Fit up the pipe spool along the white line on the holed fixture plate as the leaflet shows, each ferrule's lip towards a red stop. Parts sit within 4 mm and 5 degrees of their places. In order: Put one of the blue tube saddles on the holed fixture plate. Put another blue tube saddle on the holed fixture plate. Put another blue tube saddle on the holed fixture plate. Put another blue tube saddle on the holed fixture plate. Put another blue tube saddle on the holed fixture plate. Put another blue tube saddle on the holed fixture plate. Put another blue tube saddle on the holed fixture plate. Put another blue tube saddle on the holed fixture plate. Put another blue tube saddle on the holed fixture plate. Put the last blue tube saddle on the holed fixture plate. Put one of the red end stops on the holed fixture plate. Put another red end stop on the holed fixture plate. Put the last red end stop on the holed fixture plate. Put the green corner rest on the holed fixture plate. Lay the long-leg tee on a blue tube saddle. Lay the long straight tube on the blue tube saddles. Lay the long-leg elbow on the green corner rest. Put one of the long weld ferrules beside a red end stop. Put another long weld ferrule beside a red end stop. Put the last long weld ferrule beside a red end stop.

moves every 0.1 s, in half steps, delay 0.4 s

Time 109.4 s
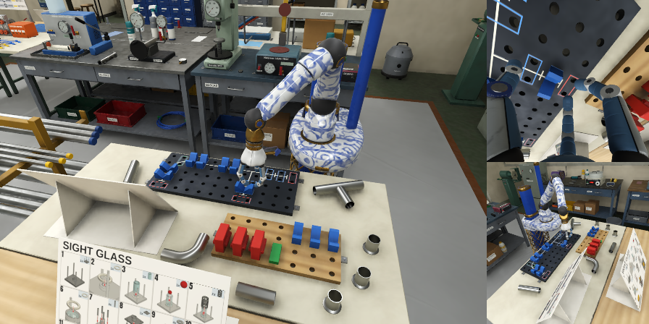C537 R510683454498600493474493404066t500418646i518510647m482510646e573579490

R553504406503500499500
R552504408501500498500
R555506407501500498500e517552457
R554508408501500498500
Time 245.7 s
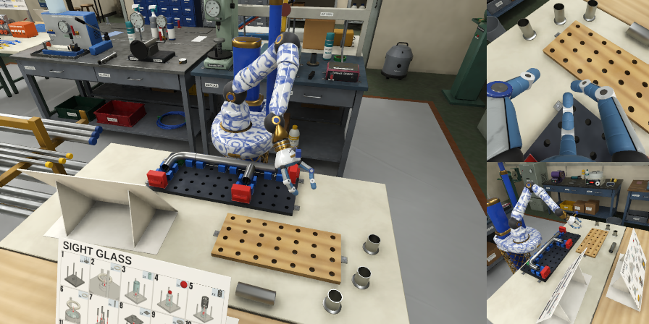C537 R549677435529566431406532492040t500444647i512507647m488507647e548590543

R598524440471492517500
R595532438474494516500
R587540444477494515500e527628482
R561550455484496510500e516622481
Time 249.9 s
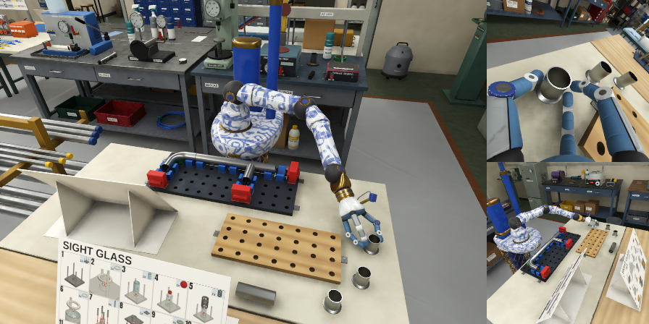C537 R594698400524542412403501474028t500457648i510507648m491506648e563644529

Ri488482491m510485492
Ri490482491m510482491
Rt500519496i493484492m508480490
hold
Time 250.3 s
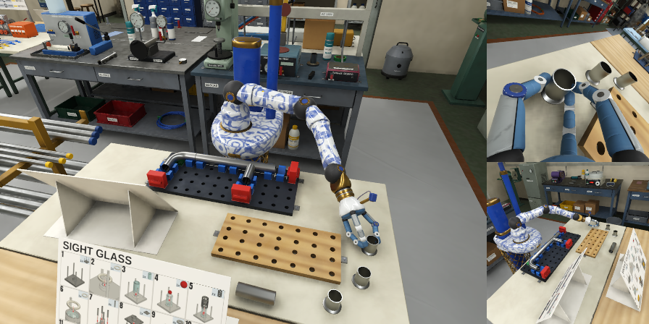C537 R594698400524542412403501474026t500461651i508510649m491509649e563644529

hold
hold
R500490500
R500478500
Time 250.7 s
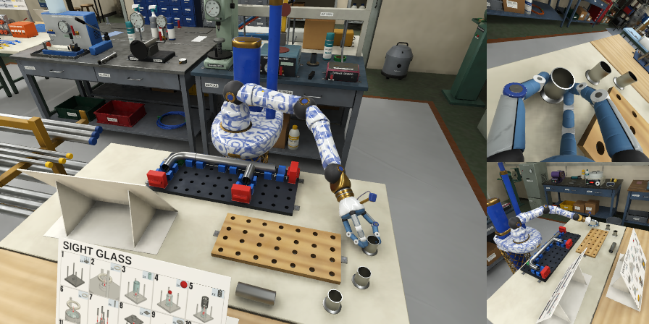C537 R594698400524542412403501474024t500458651i506506647m492506648e563644529

R500460500
R500452500
R498466499
R498486499
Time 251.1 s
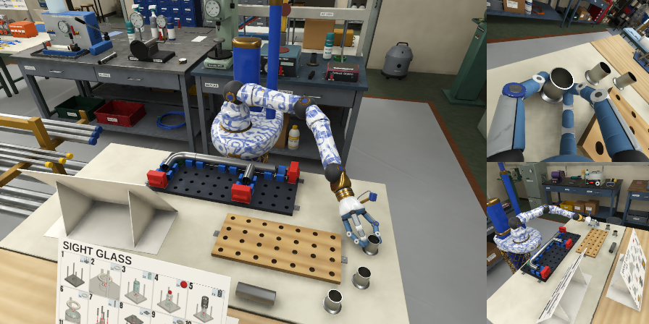C537 R594696400524542412403501474024t500458651i505505647m492505648e563642529

hold
hold
R486478509501498507500
R472458519503496515500
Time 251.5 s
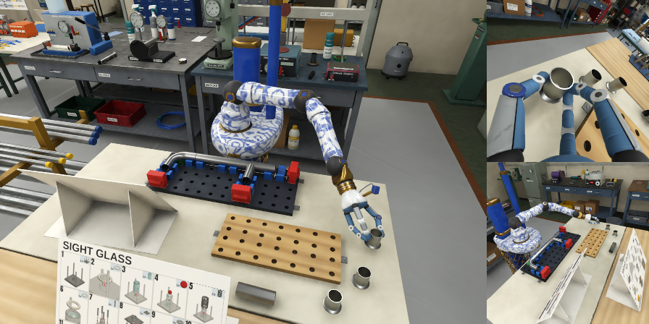C537 R594690399524542412403501474024t500458651i505505647m492505648e562636529

R453452534506494523500
R438458547508490529500
R428466553508488533500
R426472552509488534500
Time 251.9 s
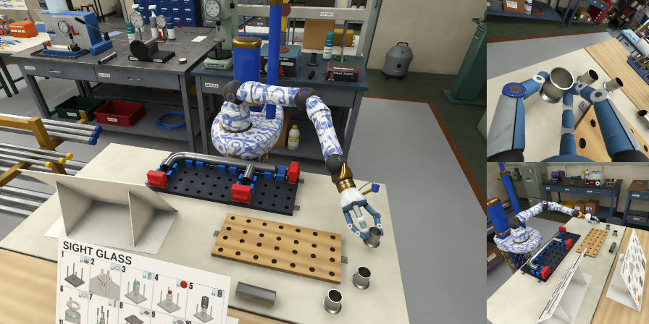C537 R591686401523544413404496473024t500457651i505505646m492505648e562630531

R429478551510488532500
R430482549510488532500
R434484549510486532500
R435486548512484533500
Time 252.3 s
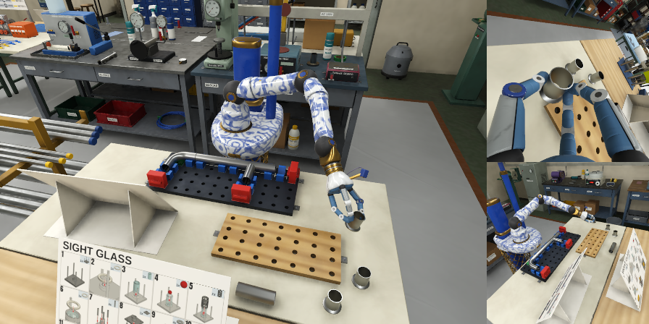C537 R578678412519553417410477464024t500457651i505505646m492505648e561614539

R435488548512484533500
R435490548511484531500
R438492547511484531500
R440492541511480535500
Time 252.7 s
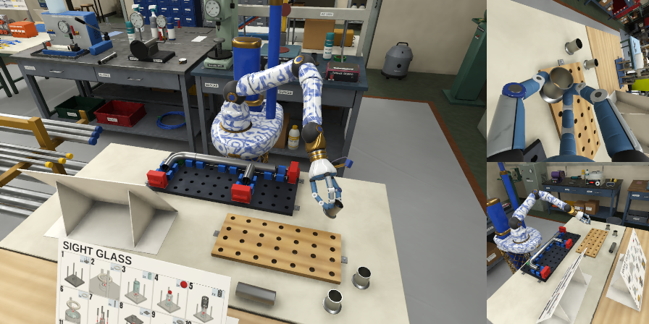C537 R564675422514563423422460452024t500457651i505505646m492505648e558602545

R464496526503458551500e495488513
R486500511497434568500e504500505
R497500501493424575500e504504500
R498498499492420577500
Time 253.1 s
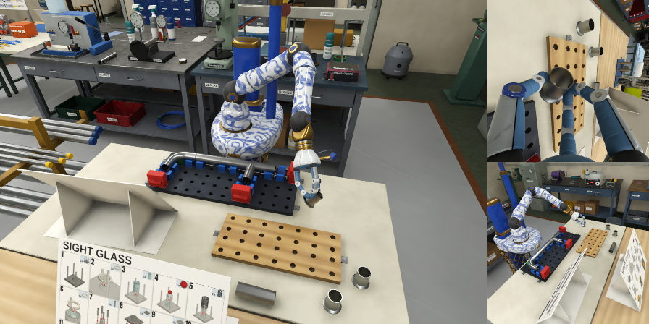C537 R551673432509571430440448439024t500457651i505505646m492505648e553594550

R500498500492420577500
R496500503494424573500e504504502
R475498518500444556500
R453494534508468538500
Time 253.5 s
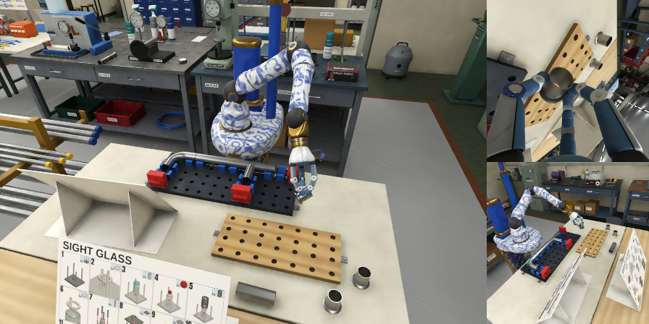C537 R549673434508572432509431428024t500457651i505505646m492505648e554593550

R441494544512480529500
R439496545513480527500e488480519
R438498547515480528500
R435498548516480526500
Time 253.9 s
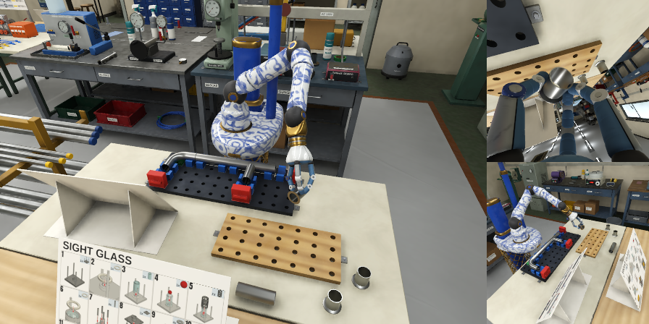C537 R544673437506576435564447444024t500457651i505505646m492505648e553591552

R434498549514480525500
R432500548515480523500e485480512
R429502551517480524500
R426506552517480524500
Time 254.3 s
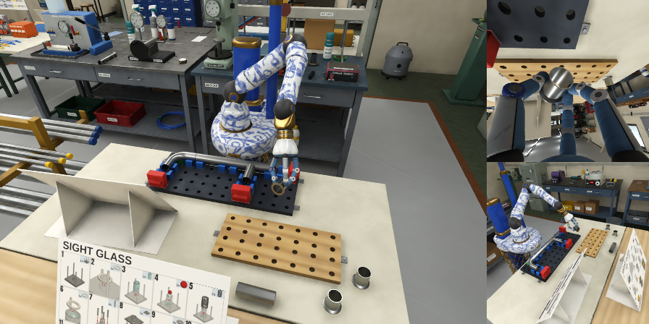C537 R531672448500582443580466451023t500457651i505505646m492505648e549586555

R423512553516480522500
R426518552517482520500e478482500
R444528539512486515500e487492491
R468536522506492510500
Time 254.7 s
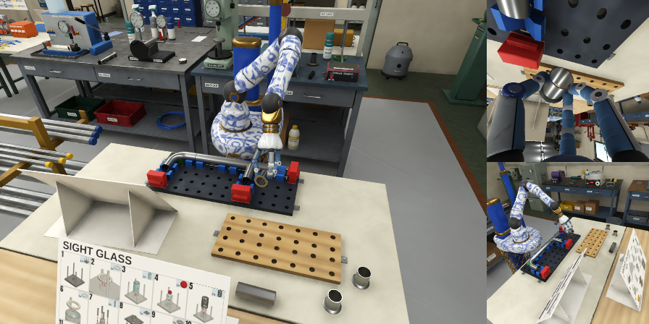C537 R516673459494587452592486462023t500457651i505505646m492505648e544581558

R486526511
R495510504502500501500
R499500502502500501500
hold
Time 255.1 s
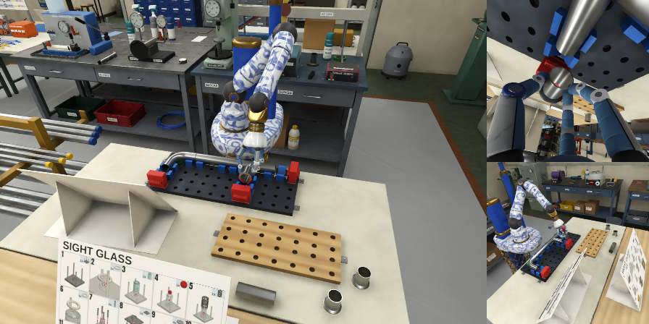C537 R505679467489590458596498472023t500457651i505505646m492505648e539578556

hold
R497500496
R496500495
R497504496
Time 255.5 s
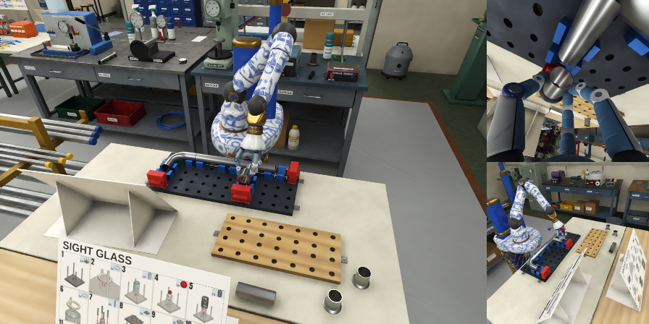C537 R504680468489591459596499473023t500457651i505505646m492505648e539578555

R500508500501500503500
R499510502
R501510503500500500500
R500508504
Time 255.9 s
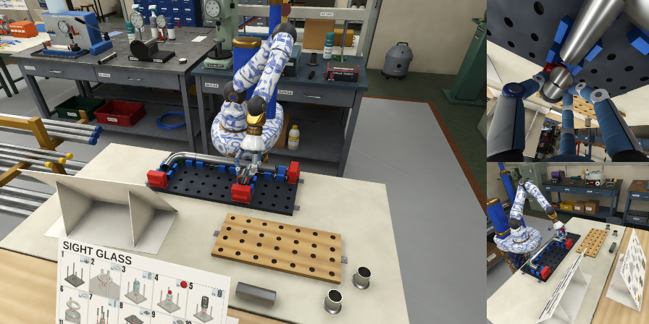C537 R504680467489591459596499472023t500457651i505505646m492505648e539578554

R501506507
R502506505
R502508501
R501514498
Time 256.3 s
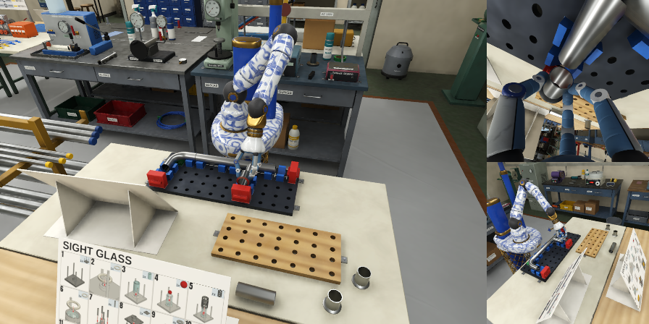C537 R504683468488591459596500472023t500457651i505505646m492505648e539578553

R501520498
R502522501
R502522501e504506484
R500520500e503506486
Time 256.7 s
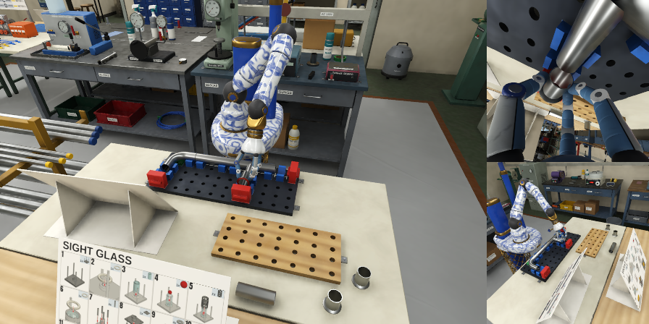C537 R504685468488591459596500472023t500457651i505505646m492505648e539578552

R501514498
R500506500
Rm502499499
Rm503498498
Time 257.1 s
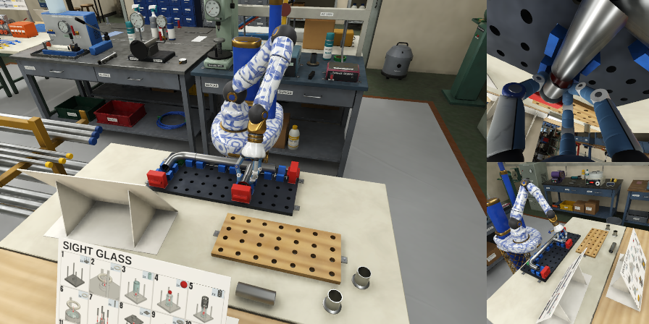C537 R504690468488591459596500472023t500457651i505505646m492505648e539579548

Rm504497497
Rt500499499i502501500m502497496
Rt500474497i504501500m501496496
Rt500469497i504501500m500495496
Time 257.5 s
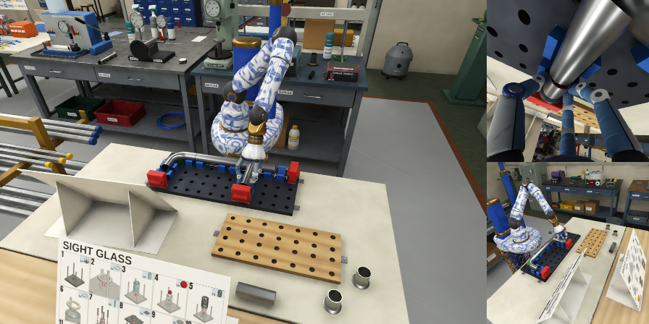C537 R504690468488590459596501472024t500458651i505506646m492506648e539579548

R500502500t500469496i502500500m499498500
Rt500487497i501500500m499501502
Rt500503500i500500501m499503503
Rt500510502i499500502
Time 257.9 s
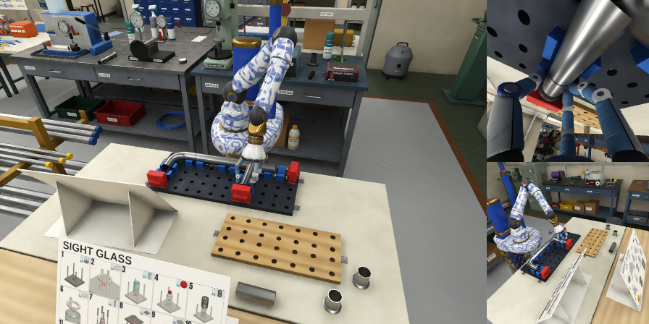C537 R504691468488591459596501472038t500437649i508507646m493503644e539579548

Ri498500502
Rt500505501i499501502
Rt500502500i501501502
Ri503502501
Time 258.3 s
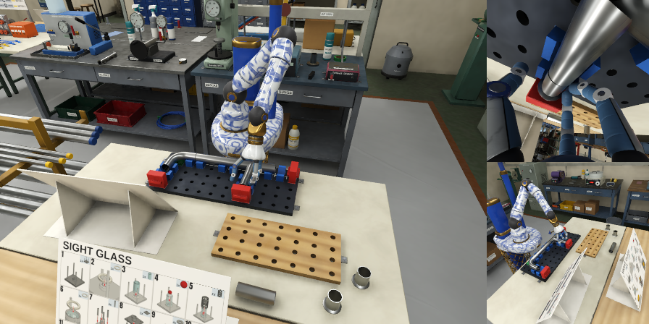C537 R504691468488591459596500472043t500430648i507506646m491505647e538579548

Ri505503501
Ri507504500
R502496501i508504500
R505476503i508504500
R510454503i504502500
R515444480495506504500t500504499i498498500
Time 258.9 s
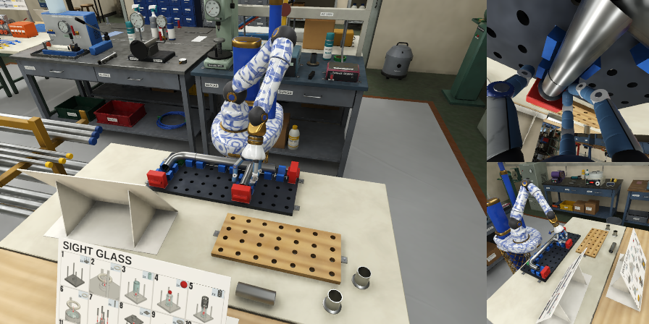C537 R504691468488591459596500472040t500435649i506506646m491505647e538579548

R519446449491512509500t500506499i496496501
R522460422487516511500t500506499e573572495
R518474408485518512500t500504499i497497500e570586473
R516486403482520513500t500503499
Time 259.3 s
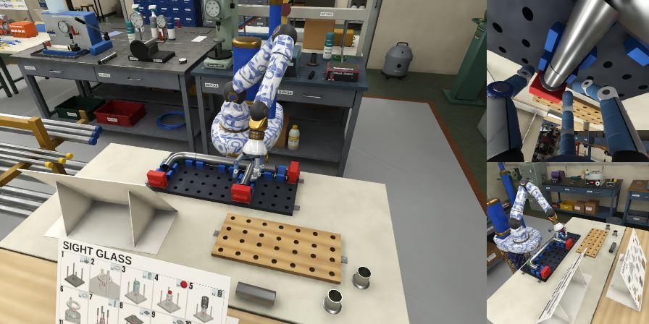C537 R506683467487590458596501471044t500436649i512509646m491505647e542580554

R515492404479520514500
R514496412480518512500
R511500427484514510500
R507500456488508505500
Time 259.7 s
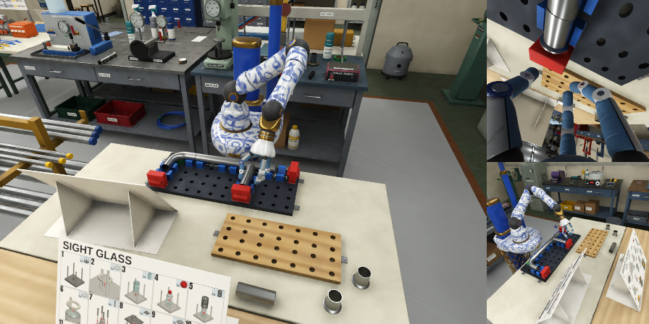C537 R510676448473584453591506458036t500443647i509506647m491505647e556597549

R501500485
hold
hold
hold
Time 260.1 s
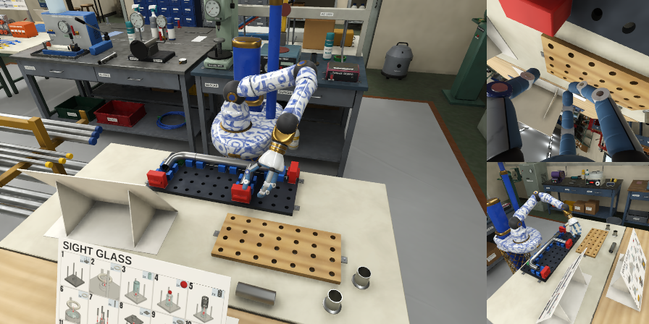C537 R511676433461576448585508448035t500444647i508505647m491505647e562612542

B500503500
B500508500
B500513500
B500518500
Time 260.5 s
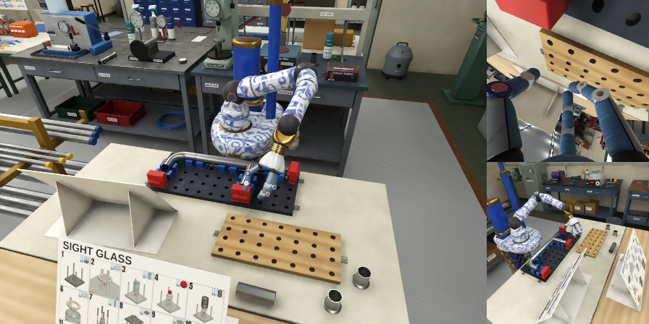C537 R511676433461575447585507448035t500444647i508505647m491505647e562612542

B500524500
B500529500
B500533500
B500536500
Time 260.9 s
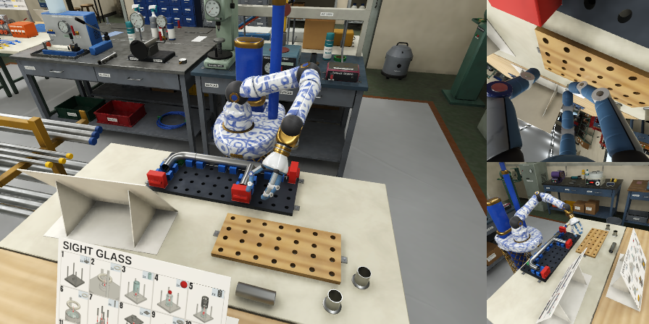C537 R516676432461575447585507448035t500444647i508505647m491505647e567612541

B500540500
B500543500
B500545500
B500546500
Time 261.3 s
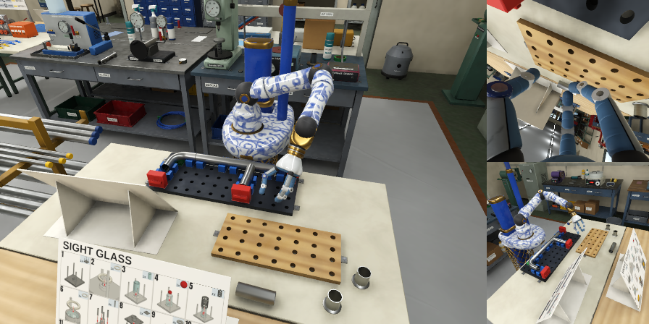C537 R529676428461575447585507448035t500444647i508505647m491505647e580612537

B500548500
B499548500
B499548500
B500546500
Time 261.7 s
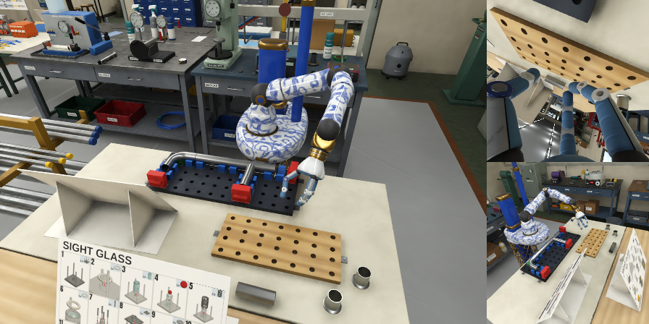C537 R547676423461575447585507448035t500444647i508505647m491505647e598612532

B500545500
B500542500
B500540500
B500536501
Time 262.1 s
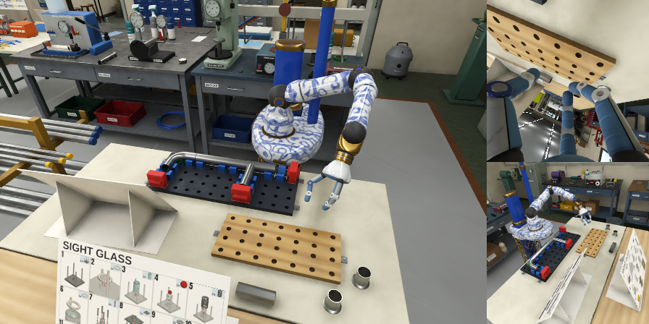C537 R567676418461575447585507448035t500444647i508505647m491505647e618612527

B500532500
B500528500
B500523500
B500518500
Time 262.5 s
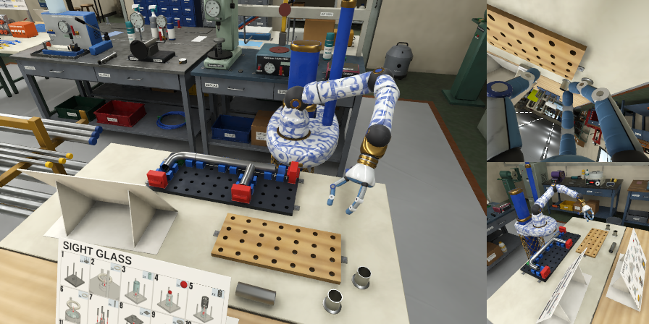C537 R584676414461575447585507448035t500444647i508505647m491505647e634612523

B500512500
B500507500
hold
hold
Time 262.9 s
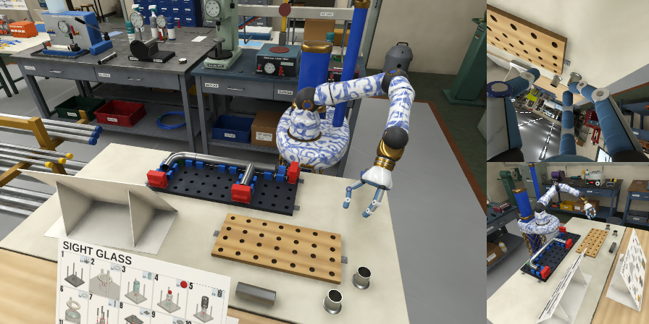C537 R594676411461575447585507448035t500444647i508505647m491505647e644612520

hold
hold
R504502471494506504500
R508504437485512508500
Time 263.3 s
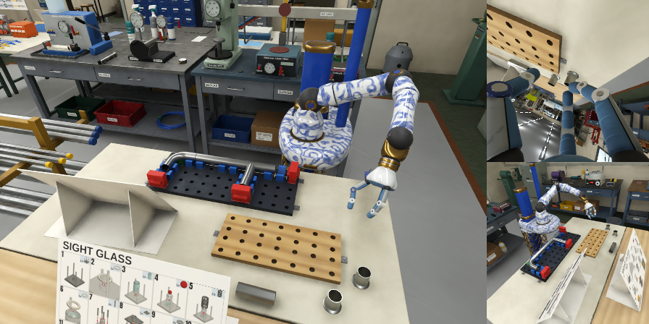C537 R595676411461575447585507448035t500444647i508505647m491505647e646612519

R512510412480516512500
R514514404476516512500e498614438
R512520398474516511500e483618433
R511528400476514512500e468608427
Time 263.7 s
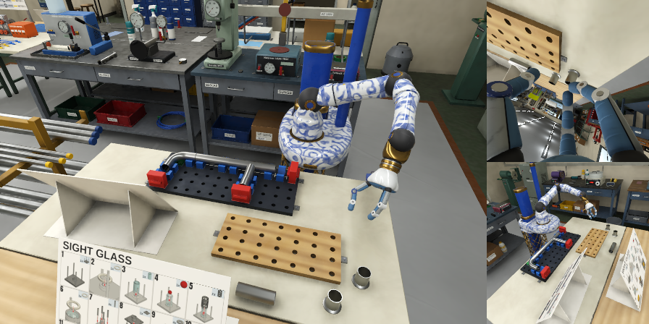C537 R596676404457572445582507444035t500444647i508505647m491505647e647619516

R506540406477512510500e453596426
R502550418478508507500e446584434
R493556444487504504500
R488554471492500503500
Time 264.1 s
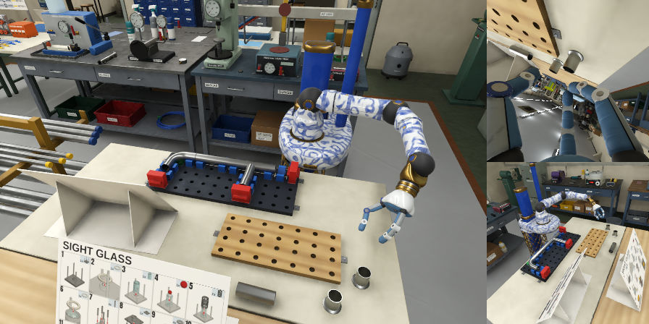C537 R597680383443558441574504433035t500444647i508505647m491505647e643643501

R492530489
R499510497
hold
hold
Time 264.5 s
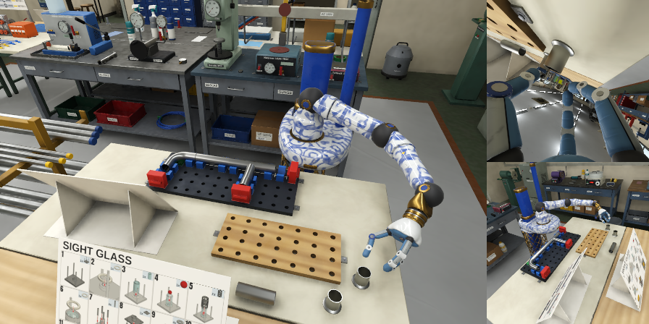C537 R596691371438549439570501429035t500444647i508505647m491505647e633657491

R493500501
R486502502
R487504500
R488508496
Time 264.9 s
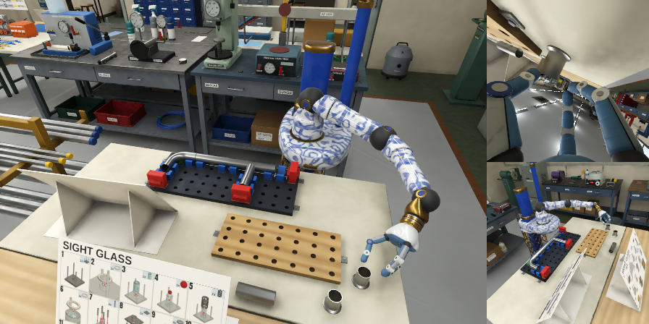C537 R595692370438548438571500429035t500444647i508505647m491505647e633657491

R485512494
R483514494
R482516491
R482516491
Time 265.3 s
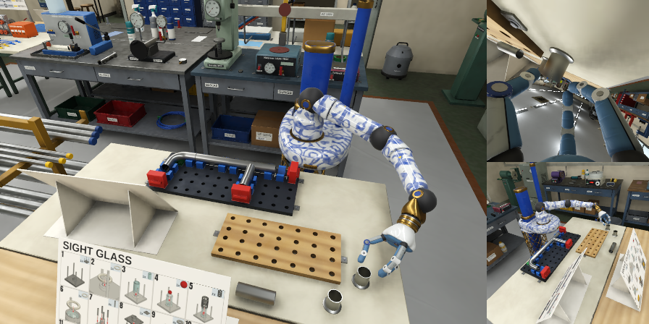C537 R593693370438548438571500429035t500444647i508505647m491505647e633658491

R484514492
R488510494
hold
hold
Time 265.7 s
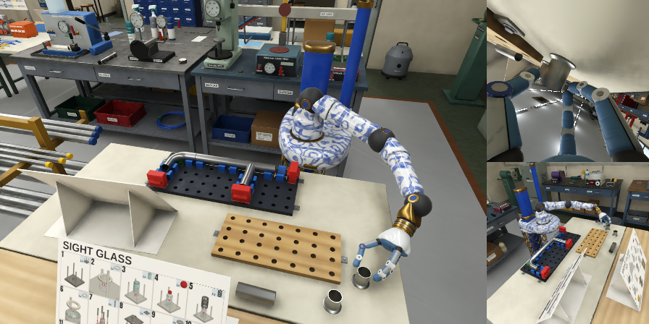C537 R589697369438548438571500429035t500444647i508505647m491505647e631659489

hold
hold
hold
Rt500522500i499499500m502499500
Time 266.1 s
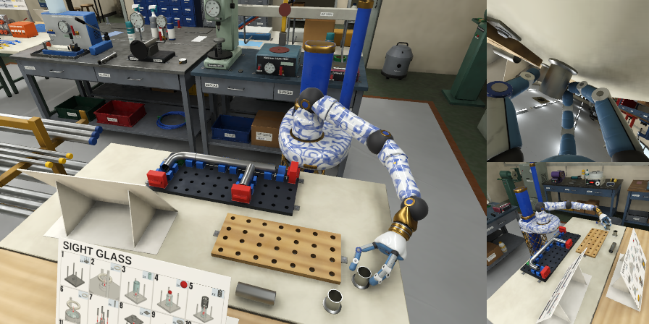C537 R588698368438548438571500429035t500444647i508505647m491505647e630660488

Rt500520502
Rt500519501
Rt500519500i499498499m502497499
Rt500521498i498495498m504494497
Ri497491496m505489495
Ri496486495m505484494
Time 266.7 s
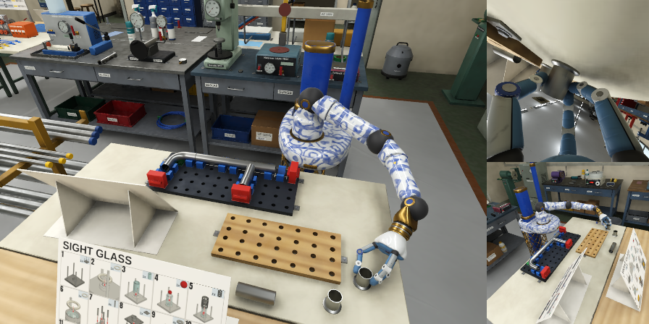C537 R588698368438548438571500429026t500458649i508507648m492507648e630660488

Ri496482493m507480491
Ri494480492m509479490
hold
hold
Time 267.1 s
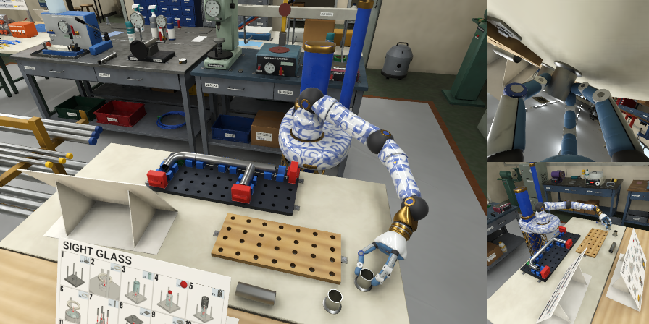C537 R588698368438548438571500429025t500461651i508508648m492509648e630660488

R497490501
R497478501
R500462500
R500454500
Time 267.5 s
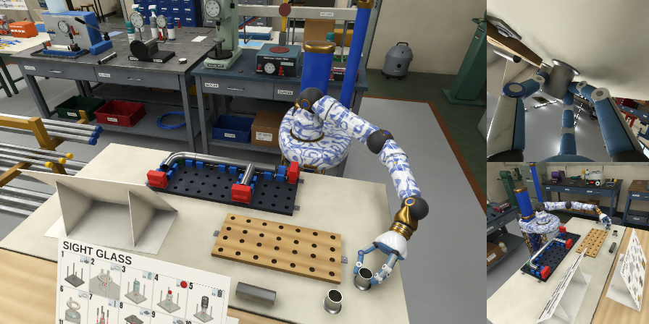C537 R588698368438548438571500429024t500457651i508504647m493504647e630660488

R500466500
hold
hold
hold
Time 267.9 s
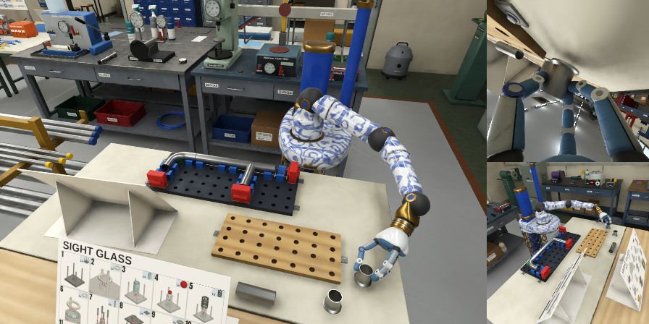C537 R588691368438549438571500429024t500456651i509503647m494504646e631655488

R480480512496504495500e511494510
R459464526493508487500e520478517
R438458542489510481500
R420466555487514477500
